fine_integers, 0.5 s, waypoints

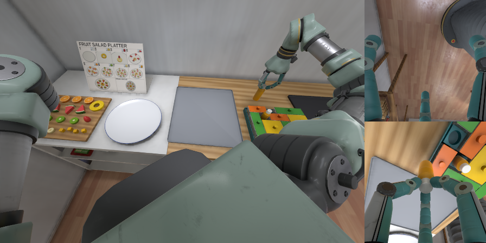R 308 -667 188, 1 -1 -100, -78 62 -1, 16, tips 0 -15 146, 15 9 146, -13 8 147. L 299 379 273, 0 0 -100, 0 -100 0, 142, tips 0 82 147, 71 -41 147, -71 -41 147. Base. Head -31 54. Camera 87 -41 589, 50 -30 -81, -52 -85 0
30773,-66724,18760,-13648,28283,-148,1579,0,-1529,14608,1504,859,14567,-1288,784,14657,29947,37854,27348,-31416,0,32,14210,0,8200,14657,7108,-4106,14653,-7109,-4105,14653,0,0,0,-5458,9479

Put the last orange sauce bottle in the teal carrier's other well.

21666,-71556,17070,-13620,28440,-102,99,0,541,13428,-891,-531,12883,1292,-818,12772,29948,37849,27351,-31420,0,37,14210,0,8202,14656,7110,-4107,14652,-7110,-4106,14652,-4,-9,-1,-5458,9479
